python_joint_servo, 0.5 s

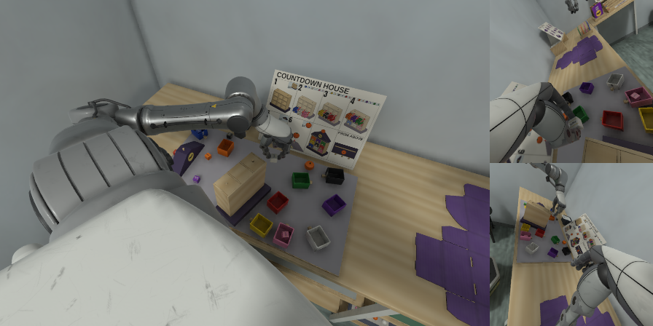R joints 47 62 -39 120 90 -68 -15, 570 -190 331, 0 0 -100, 26 96 0, 104, tips 9 -10 133, 25 112 135, 6 113 135, -11 113 131. L joints -4 64 -10 133 62 -61 -2, 458 351 206, 0 1 -100, -73 69 1, 8, tips 16 -33 134, 17 -66 135, 7 -49 68, -11 -47 60. Torso joints 870. Base. Head 51 53. Camera 102 59 761, 38 47 -80, 78 -63 0
right.servo_j([0.824, 1.089, -0.679, 2.100, 1.575, -1.180, -0.260])
right.gripper.move(0.104)
right.move_thumb(0.009, -0.010, 0.133)
right.move_index(0.025, 0.112, 0.135)
right.move_middle(0.006, 0.113, 0.135)
right.move_ring(-0.011, 0.113, 0.131)
left.servo_j([-0.075, 1.121, -0.178, 2.327, 1.086, -1.067, -0.037])
left.gripper.move(0.008)
left.move_thumb(0.016, -0.033, 0.134)
left.move_index(0.017, -0.066, 0.135)
left.move_middle(0.007, -0.049, 0.068)
left.move_ring(-0.011, -0.047, 0.060)
torso.move(0.870)
base.move(0.000, 0.000, 0.000)
head.move(0.889, 0.919)

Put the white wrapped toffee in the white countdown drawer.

right.servo_j([0.822, 1.090, -0.677, 2.101, 1.576, -1.179, -0.261])
right.move_middle(0.007, 0.113, 0.135)
left.servo_j([0.232, 0.969, -0.553, 2.227, 1.230, -1.130, -0.477])
left.gripper.move(0.000)
left.move_thumb(0.016, -0.043, 0.131)
left.move_index(0.019, -0.056, 0.132)
left.move_ring(-0.011, -0.046, 0.061)
base.move(0.000, 0.000, -0.001)
